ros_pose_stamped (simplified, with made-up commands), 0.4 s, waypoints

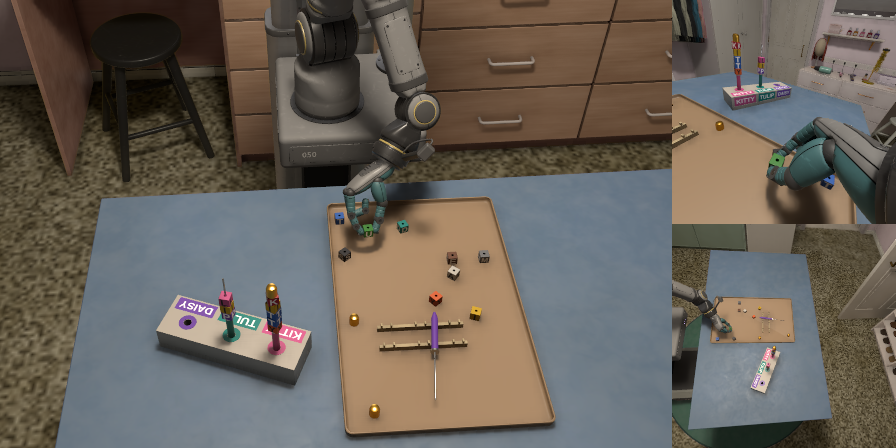R 433 42 895, 58 5 -82, 10 -100 0, 5, tips 13 26 104, 13 51 105, 5 37 56. Base. Camera 1356 -87 1852, -70 6 -71, 8 100 0
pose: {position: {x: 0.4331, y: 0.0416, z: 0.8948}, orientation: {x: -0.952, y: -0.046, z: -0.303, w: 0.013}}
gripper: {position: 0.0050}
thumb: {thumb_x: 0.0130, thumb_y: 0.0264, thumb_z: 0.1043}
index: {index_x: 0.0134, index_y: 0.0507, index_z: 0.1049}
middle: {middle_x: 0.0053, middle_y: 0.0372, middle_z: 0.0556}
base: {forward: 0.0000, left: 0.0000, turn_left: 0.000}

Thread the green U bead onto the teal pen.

pose: {position: {x: 0.4954, y: -0.0325, z: 0.9522}, orientation: {x: -0.953, y: 0.015, z: -0.303, w: -0.006}}
gripper: {position: 0.0000}
thumb: {thumb_x: 0.0133, thumb_y: 0.0319, thumb_z: 0.1030}
index: {index_x: 0.0134, index_y: 0.0452, index_z: 0.1042}
middle: {middle_x: 0.0052, middle_y: 0.0372, middle_z: 0.0554}
